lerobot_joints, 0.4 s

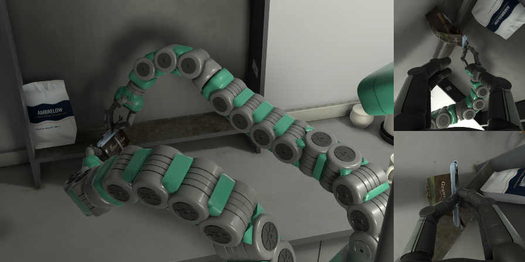R joints 11 27 -10 -6 25 32 -4, 899 -12 242, 33 43 -84, 85 25 47, 0, tips 0 -8 146, 12 4 148, -12 4 147. L joints 14 9 7 27 78 17 87, 734 156 287, 63 -69 -37, 62 15 77, 30, tips 0 24 145, 12 -23 147, -12 -22 146. Camera -366 918 1312, 57 -59 -58, -73 -69 -1
{"right_j1.pos": 10.6, "right_j2.pos": 26.9, "right_j3.pos": -9.7, "right_j4.pos": -5.9, "right_j5.pos": 24.7, "right_j6.pos": 32.0, "right_j7.pos": -3.6, "right_grip.pos": 0, "right_thumb_x.pos": 0.0, "right_thumb_y.pos": -7.5, "right_thumb_z.pos": 146.0, "right_index_x.pos": 11.5, "right_index_y.pos": 4.2, "right_index_z.pos": 148.0, "right_middle_x.pos": -11.5, "right_middle_y.pos": 4.3, "right_middle_z.pos": 147.4, "left_j1.pos": 13.9, "left_j2.pos": 8.9, "left_j3.pos": 6.9, "left_j4.pos": 26.5, "left_j5.pos": 78.5, "left_j6.pos": 17.0, "left_j7.pos": 87.1, "left_grip.pos": 24, "left_thumb_x.pos": 0.0, "left_thumb_y.pos": 24.4, "left_thumb_z.pos": 145.3, "left_index_x.pos": 11.5, "left_index_y.pos": -23.5, "left_index_z.pos": 146.9, "left_middle_x.pos": -11.5, "left_middle_y.pos": -22.5, "left_middle_z.pos": 146.4}

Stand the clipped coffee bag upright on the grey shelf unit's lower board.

{"right_j1.pos": 14.1, "right_j2.pos": 26.2, "right_j3.pos": -12.0, "right_j4.pos": -4.9, "right_j5.pos": 25.9, "right_j6.pos": 31.0, "right_j7.pos": -2.7, "right_grip.pos": 0, "right_thumb_x.pos": 0.0, "right_thumb_y.pos": 19.3, "right_thumb_z.pos": 129.8, "right_index_x.pos": 11.5, "right_index_y.pos": -19.5, "right_index_z.pos": 135.2, "right_middle_x.pos": -11.5, "right_middle_y.pos": -17.8, "right_middle_z.pos": 135.5, "left_j1.pos": 13.9, "left_j2.pos": 8.9, "left_j3.pos": 6.9, "left_j4.pos": 26.5, "left_j5.pos": 78.5, "left_j6.pos": 17.0, "left_j7.pos": 87.1, "left_grip.pos": 24, "left_thumb_x.pos": 0.0, "left_thumb_y.pos": 24.7, "left_thumb_z.pos": 145.0, "left_index_x.pos": 11.5, "left_index_y.pos": -23.9, "left_index_z.pos": 146.9, "left_middle_x.pos": -11.5, "left_middle_y.pos": -22.0, "left_middle_z.pos": 146.4}
